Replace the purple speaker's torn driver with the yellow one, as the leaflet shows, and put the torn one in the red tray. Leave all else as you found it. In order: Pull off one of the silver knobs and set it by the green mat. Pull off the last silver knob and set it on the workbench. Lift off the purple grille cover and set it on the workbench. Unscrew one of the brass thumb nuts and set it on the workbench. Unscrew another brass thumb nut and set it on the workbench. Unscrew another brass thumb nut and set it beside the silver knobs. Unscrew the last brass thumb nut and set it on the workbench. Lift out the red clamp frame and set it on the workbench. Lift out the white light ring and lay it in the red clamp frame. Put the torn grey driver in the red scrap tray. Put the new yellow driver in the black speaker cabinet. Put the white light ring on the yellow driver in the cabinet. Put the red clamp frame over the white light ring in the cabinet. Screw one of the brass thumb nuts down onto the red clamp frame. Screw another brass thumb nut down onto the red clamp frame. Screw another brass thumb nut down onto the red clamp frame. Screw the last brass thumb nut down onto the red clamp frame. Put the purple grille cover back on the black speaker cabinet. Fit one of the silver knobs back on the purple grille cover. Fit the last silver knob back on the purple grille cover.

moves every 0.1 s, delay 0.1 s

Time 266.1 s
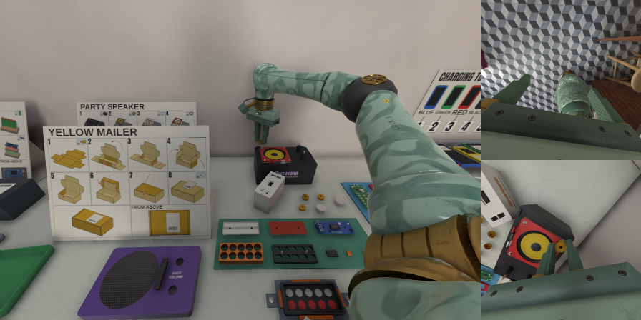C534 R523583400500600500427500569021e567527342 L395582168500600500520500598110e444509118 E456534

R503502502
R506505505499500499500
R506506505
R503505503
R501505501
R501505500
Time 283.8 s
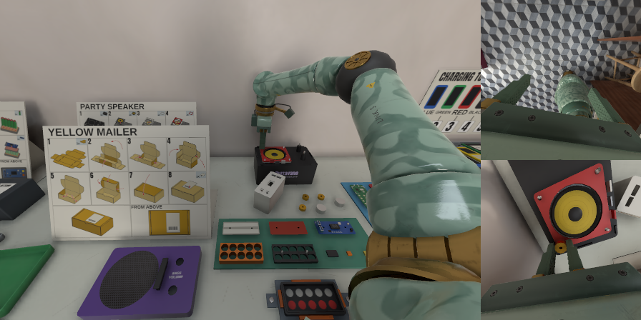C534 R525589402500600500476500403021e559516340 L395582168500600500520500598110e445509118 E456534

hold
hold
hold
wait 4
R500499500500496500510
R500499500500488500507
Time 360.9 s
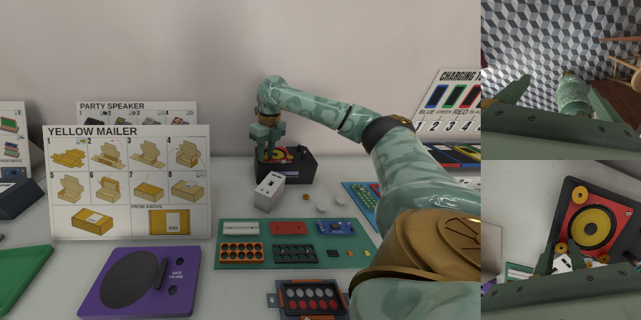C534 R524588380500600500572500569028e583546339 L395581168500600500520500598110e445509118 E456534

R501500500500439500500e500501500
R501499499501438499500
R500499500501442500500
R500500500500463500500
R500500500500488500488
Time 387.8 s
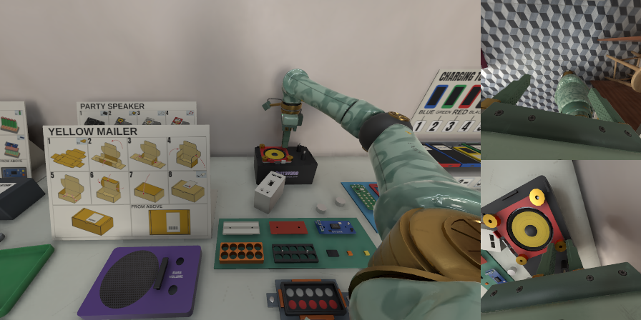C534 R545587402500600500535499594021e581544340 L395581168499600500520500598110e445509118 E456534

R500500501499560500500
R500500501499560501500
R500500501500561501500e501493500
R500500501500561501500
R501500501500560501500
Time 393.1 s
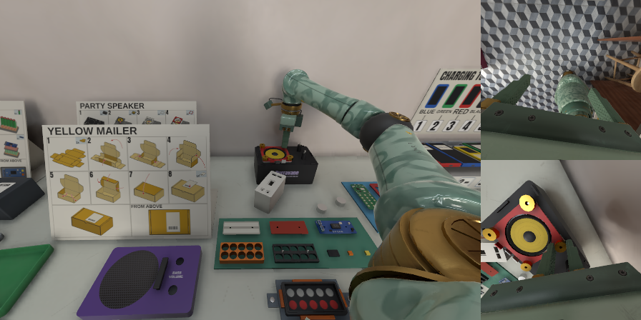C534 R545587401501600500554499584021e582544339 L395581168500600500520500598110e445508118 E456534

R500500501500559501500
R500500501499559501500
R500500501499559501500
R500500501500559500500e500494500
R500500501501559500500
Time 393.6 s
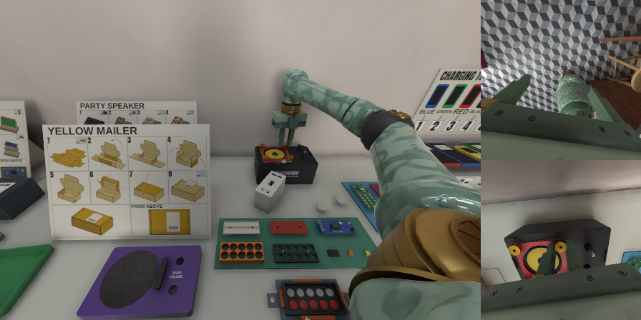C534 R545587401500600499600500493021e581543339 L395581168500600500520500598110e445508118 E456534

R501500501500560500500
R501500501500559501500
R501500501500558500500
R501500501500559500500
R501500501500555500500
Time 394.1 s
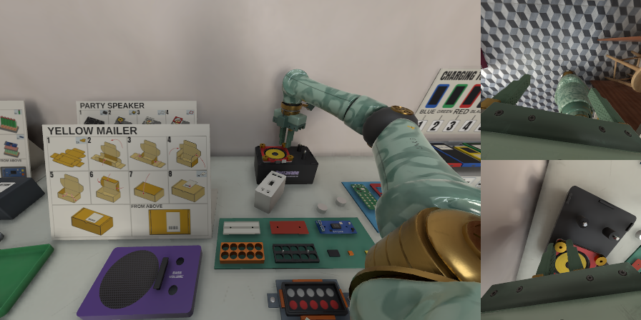C534 R545587401500600500541499409021e582541339 L395581167500600500520500598110e445508118 E456534

R501500500500535500500
R501500500501514500500
hold
hold
R501500500500496500510
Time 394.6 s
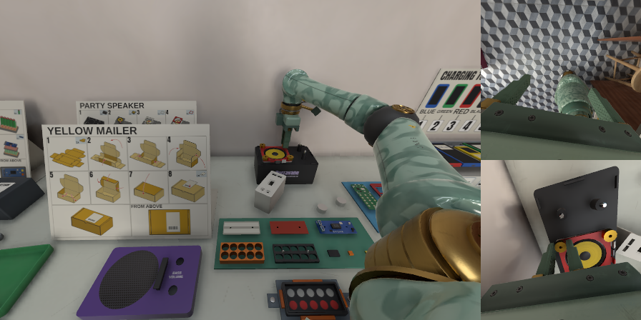C534 R545587401500600500500500400021e582541339 L395581167500600500520500598110e445508118 E456534

R501500500500489500507
R501500500500470500500
R500499500501452500500
R500499500501443499500
R501499500501441499500e500499500
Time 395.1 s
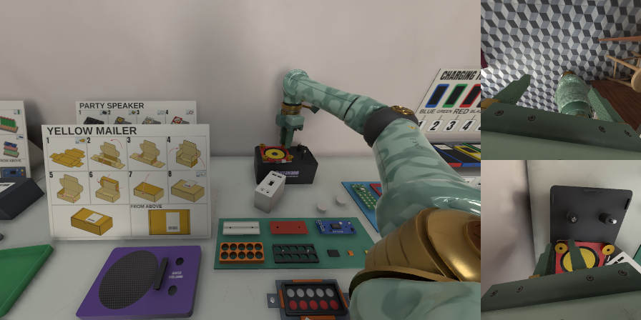C534 R545587401500600500549500413028e582542339 L395581167500600500520500598110e445508118 E456534

R500500500500441500500
R500499500500441500500
R500500499500441499500
R500499500500441499500
R500499500500441500500
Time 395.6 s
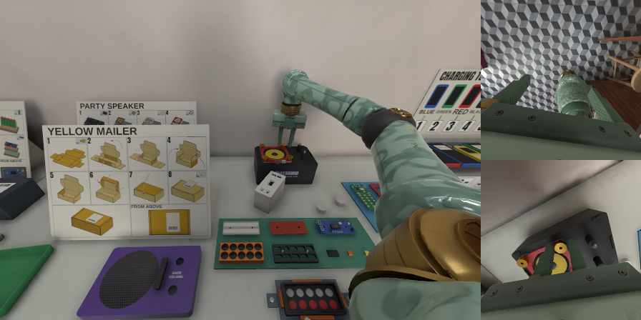C534 R545587402501600500600499501028e581543339 L395581168500600500520500598110e445509118 E456534

R500500500500442500500
R501500499501441500500
R500499499501441500500
R501499500501442499500
R500500500500442499500
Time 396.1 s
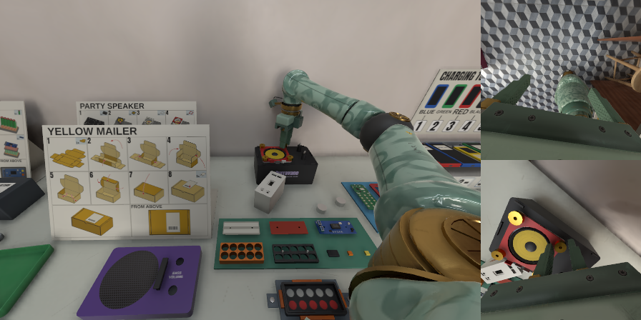C534 R545587402500600500537500593028e581545339 L395581168500600500520500598110e445509118 E456534

R500500500500441499500
R500499500500441500500e500499500
R501499500500442500500
R501499500501446500500
R500500499501465500500
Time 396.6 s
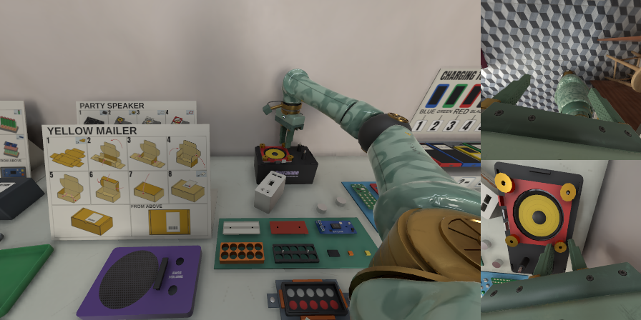C534 R545587402500600500445500584028e581546340 L395581167500600500520500598110e445508118 E456534

R500500499500487500488
R500500500500502500500
R500500500500511500500
R501500500500530500500
R500500500500548500493
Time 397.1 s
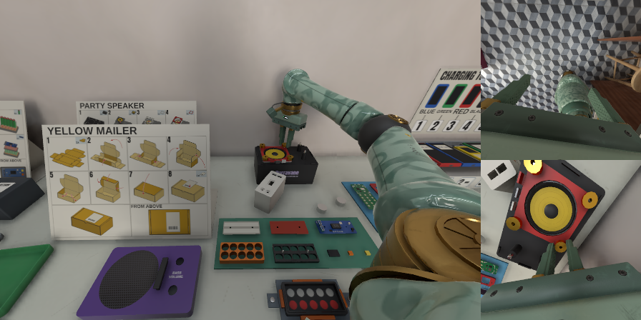C534 R545587401500600500438500578021e581546340 L395581167500600500520500598110e445508118 E456534

R500500500500557500500
R500500500500558501500
R500500500500558501500
R500500500500558501500
R500500500499559500500
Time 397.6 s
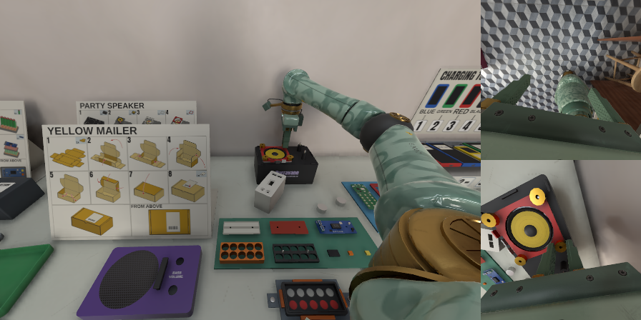C534 R545587401500600501535499594021e582544339 L395581167500600500520500598110e445508118 E456534

R500500501499559501500
R500500501500559501500
R500500501500559501500
R500500501500559501500e502494498
R500500501500559501500
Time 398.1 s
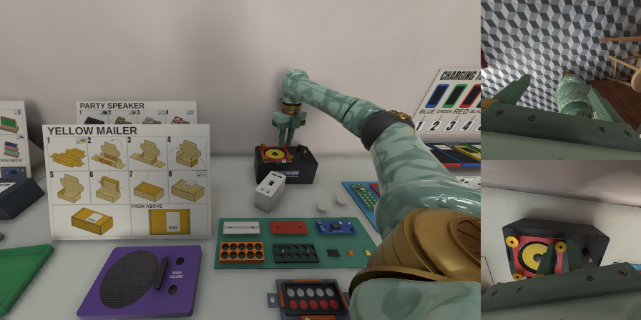C534 R545587401501600500599499514021e582543339 L395581168500600500520500598110e445508118 E456534

R501500501500558501500
R501500501500558500500
R501500501500559500500
R501500501500559500500
R501500501500559500500
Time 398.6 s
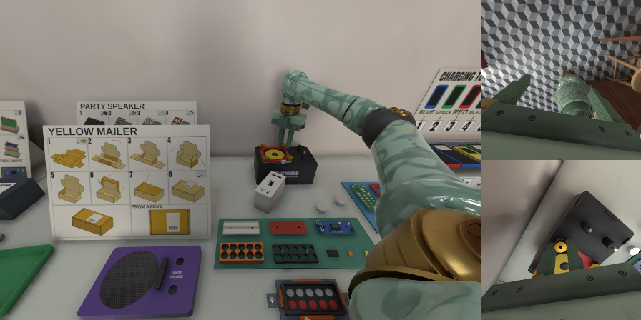C534 R545587402500600500560500420021e581542339 L395581168500600500520500598110e445509118 E456534

R501500500500555500500
R501500500500535500500
R501500500500514500500
hold
hold
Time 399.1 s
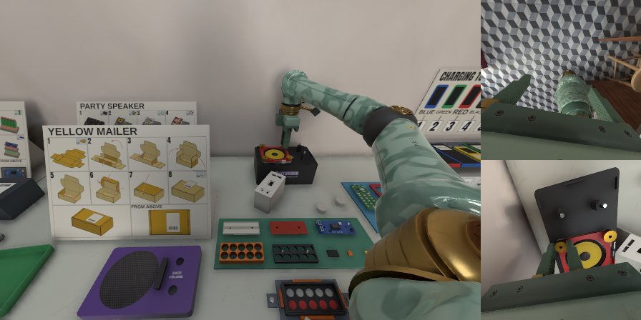C534 R545587402500600500500500400021e582541339 L395581168500600500520500598110e445509118 E456534

R501500500500496500510
R501500500500489500507
R500500500500470500500
R500500500500452500500
R500500500501443500500e501501500
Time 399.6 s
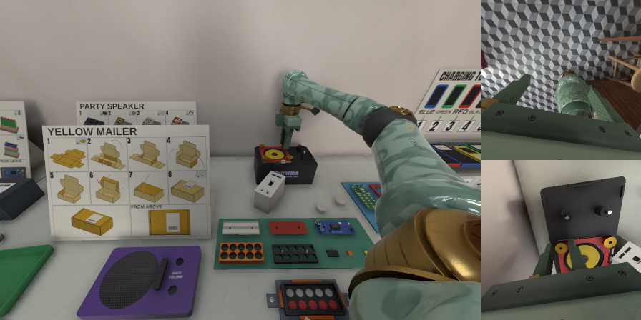C534 R545588402500600500530500405028e581542339 L395581168500600500520500598110e445509118 E456534

R500499500501442500500
R500499500500442500500
R500500499500441499500
R500499499500440500500
R500499500500441500500
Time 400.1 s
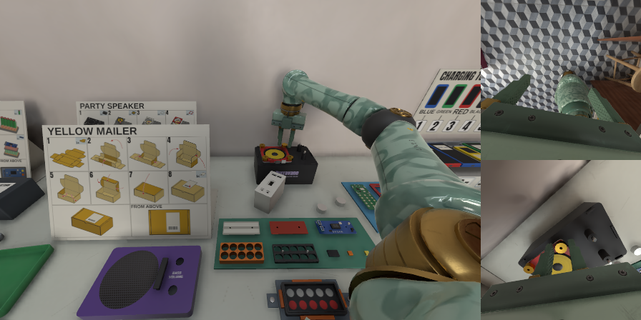C534 R545587401500600500598500480028e582543339 L395581168500600500520500598110e445508118 E456534

R500500500500441500500
R500500500501441499500
R500499500501441499500
R501499500500442500500e500501499
R501500500500442500500
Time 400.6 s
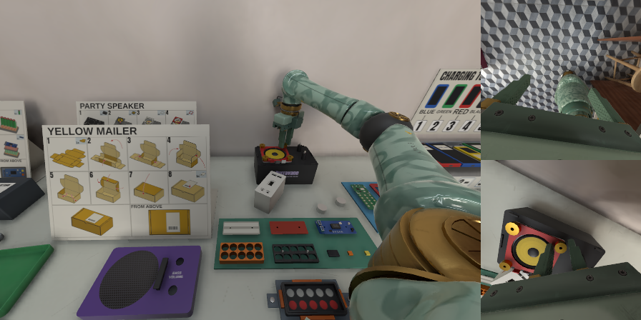C534 R545587402500600500564500577028e581545340 L395581168500600500520500598110e445508118 E456534

R500499500501442500500
R500499499501441499500
R500500499501441499500
R500500500500442499500
R500499500500445500500
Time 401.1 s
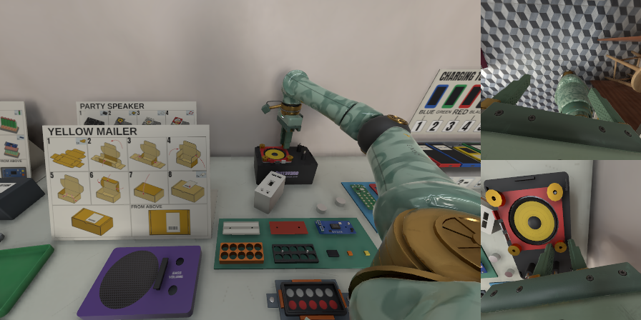C534 R545588402500600500464500593028e581547340 L395581168500600500520500598110e445509118 E456534

R500499500500464500500
R501500499500487500488
R501500500500502500500
R500500500500511500500
R500500500500530500500e502495499
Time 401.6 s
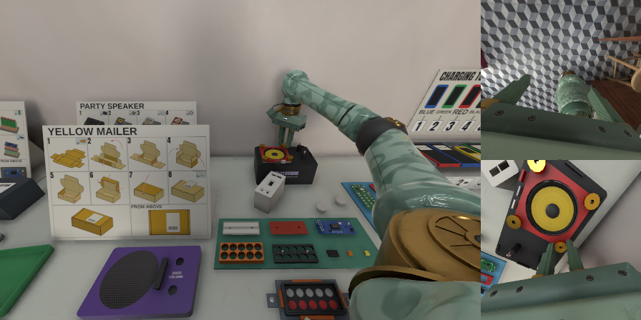C534 R545588402500600500431500573021e580547340 L395581168500600500520500598110e445509118 E456534

R500500500500548500500
R500500500500557500493
R500500500500559500500
R500500500500559501500
R500500500500559501500
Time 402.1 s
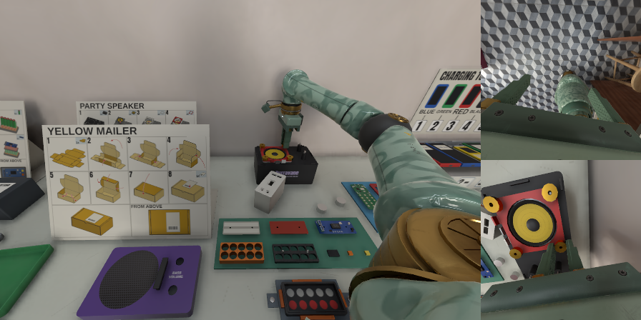C534 R545587401501600500514500599021e581545340 L395581168500600500520500598110e445508118 E456534

R500500500500559501500
R500500500499558500500
R500500501499559501500
R500500501500558501500
R500500501500559501500
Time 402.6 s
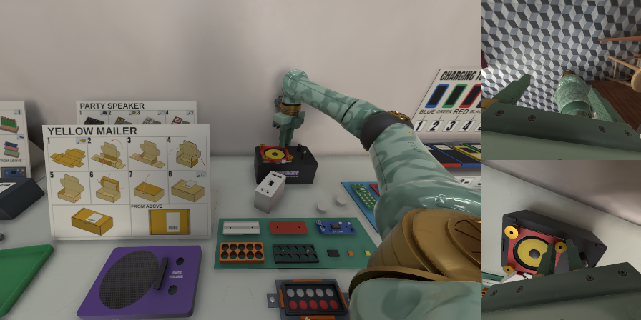C534 R545587401500600500594500535021e581544340 L395581168500600500520500598110e445508118 E456534

R500500501500559501500e501493500
R500500501500559500500
R500500501500559500500
R500500501500559501500
R501500501500559501500
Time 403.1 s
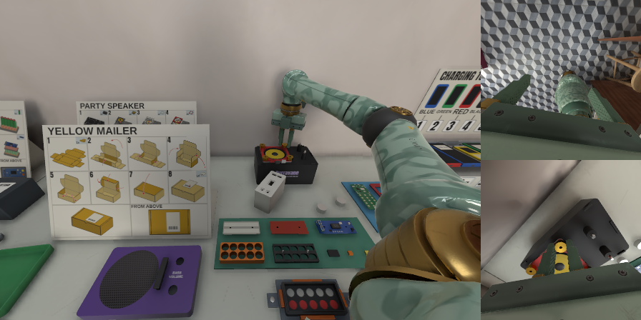C534 R545587401501600500576499434021e581541339 L395581168500600500520500598110e445508118 E456534

R501500500500559500500
R501500500500555500500
R500500500500535500500
hold
R500500500500502500500
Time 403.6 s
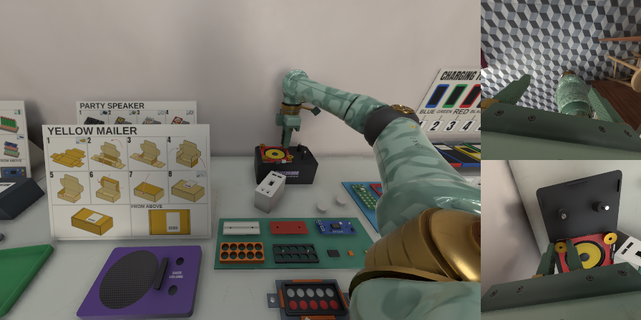C534 R545587401500600500501500400021e582541339 L395581168500600500520500598110e445508118 E456534

hold
hold
R501500500500496500510
R501500500500489500507
R500500500500471500500
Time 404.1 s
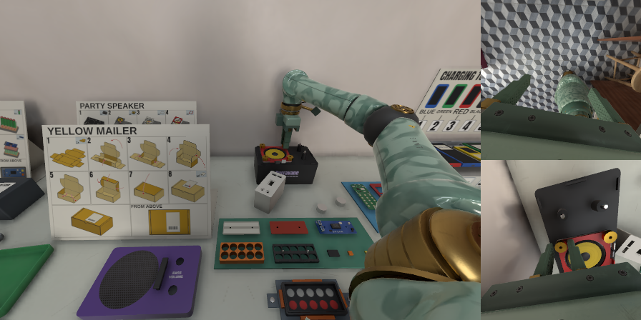C534 R545587401500600500507500400028e582541339 L395581167500600500520500598110e445508118 E456534

R500499500501452500500
R500499500501443500500
R501500500501442499500
R500500500500441499500
R500499499500441500500e500500500
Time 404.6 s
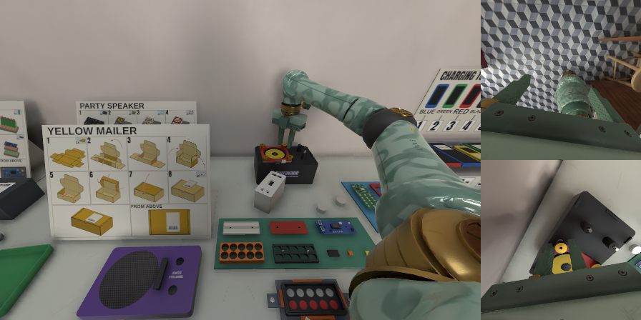C534 R545587402501600500586500450028e582543339 L395581168500600500520500598110e445508118 E456534

R500499499500441500500
R500499500500441500500
R500500500500441499500
R500500500501441500500
R501499500501441500500
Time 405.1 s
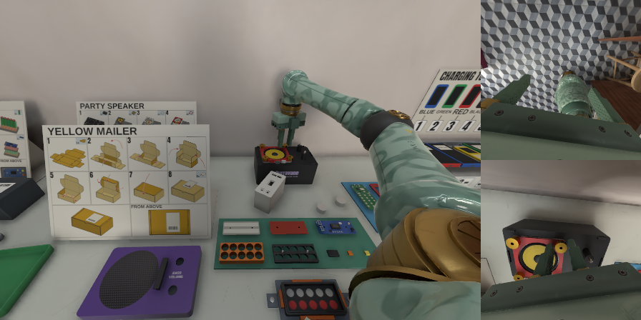C534 R545588401500600500585500553028e581544339 L395581168500600500520500598110e445509118 E456534

R501499500500442499500
R500500500500442499500
R500500500501441499500
R500499499501441500500
R501499499500441500500e501501499
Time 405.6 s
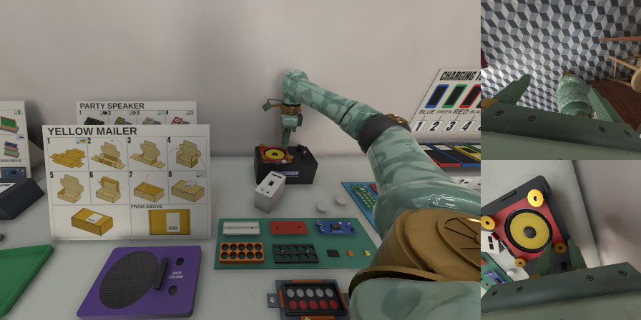C534 R545587402500600500495500600028e581546340 L395581168500600500520500598110e445509118 E456534

R500500500500441500500
R500499500500445500500
R500500500501465499500
R501500500501487500488
R501500500500502500500
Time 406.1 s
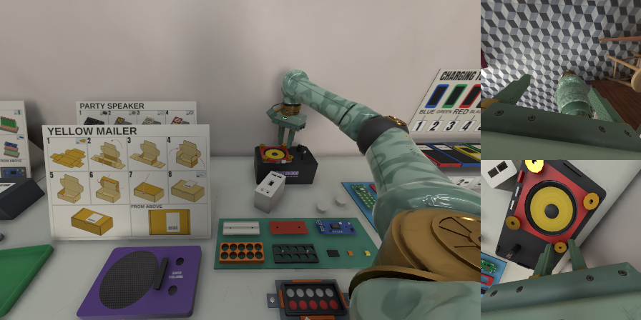C534 R545588402500600500429500570021e581547340 L395581168500600500520500598110e445509118 E456534

R500499500500511500500
R500500500500530500500
R500500500500548501493
R500500500500557501500
R500500500500559501500
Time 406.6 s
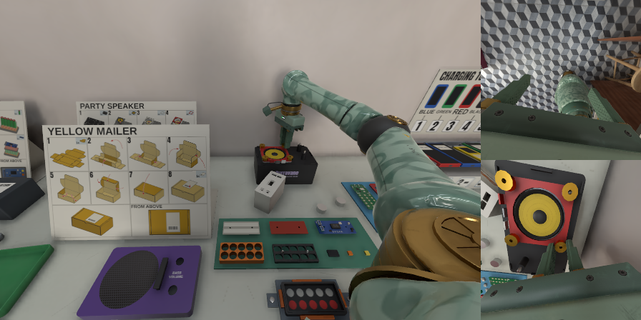C534 R545588402500600500483500598021e581546340 L395581168500600500520500598110e445509118 E456534

R500500500500559500500
R500500500500559500500
R500500500500559501500e501492501
R500500500500559501500
R500500500500559501500
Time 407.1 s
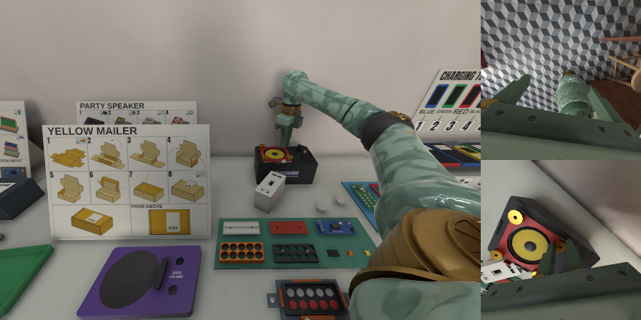C534 R545587401501600501578499562021e582543339 L395581167500600500520500598110e445508118 E456534

R500500501499559501500
R500500501499558501500
R500500501500559501500
R500500501501559500500
R500500501500559500500
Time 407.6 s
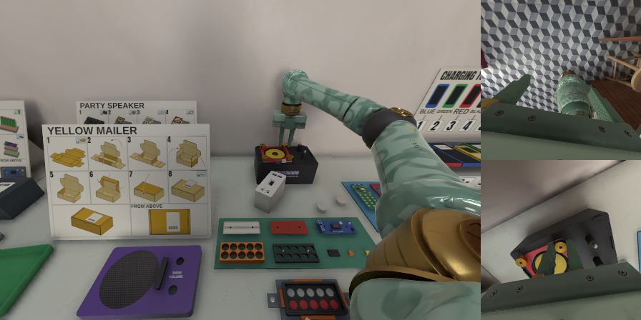C534 R545587401501600500592499461021e582542339 L395580167500600500520500598110e445508118 E456534

R500500501500559501500
R501500501500558500500
R501500500500559500500
R501500500500555500500
R501500500500535500500
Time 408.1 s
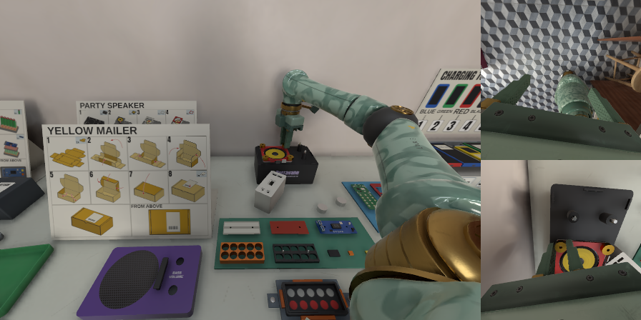C534 R545587401500600500512500401021e582541339 L395580167500600500520500598110e446508118 E456534

hold
R501500500500502500500
hold
R501500500500499500510
R501500500500496500507
R501500500500489500500
